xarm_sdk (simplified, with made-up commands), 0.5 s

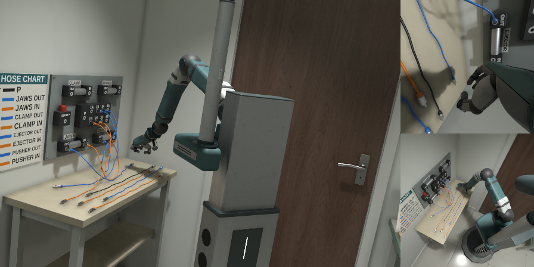R 685 87 91, 47 -42 -77, 63 77 -4, 12, tips 18 28 107, 18 66 108, 6 44 74. Base. Camera -1212 879 602, 85 -50 -18, -48 -86 15
arm.set_servo_cartesian([685.1, 87.2, 91.4, -177.1, 39.2, 142.7])
arm.set_gripper_position(105)
arm.move_thumb(17.7, 28.0, 106.8)
arm.move_index(17.6, 65.9, 108.1)
arm.move_middle(6.4, 43.8, 74.5)
base.move(0.0, 0.0, 0.0)

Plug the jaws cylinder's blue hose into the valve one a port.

arm.set_servo_cartesian([740.8, 125.0, 56.0, -184.9, 36.2, 134.9])
arm.move_thumb(17.5, 27.6, 106.6)
arm.move_index(17.6, 65.8, 108.1)
arm.move_middle(6.4, 43.9, 74.6)
